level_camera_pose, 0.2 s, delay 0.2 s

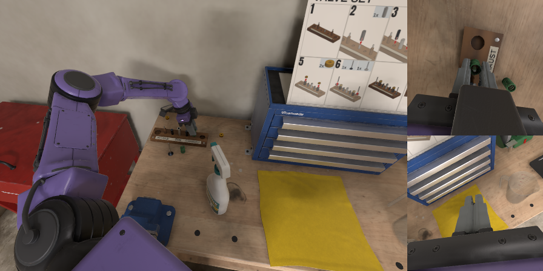R 422 274 129, 38 64 67, 87 1 -50, 4. L -47 609 578, 27 96 -4, -14 0 -99, 19. Base. Head 35 48. Camera 1547, 0 74 67, 100 0 0
R605569282538564567587501450004 L488652394527596496486500401019 B500500500 E500500

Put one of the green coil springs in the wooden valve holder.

L488655395527596496486500401015 E499500
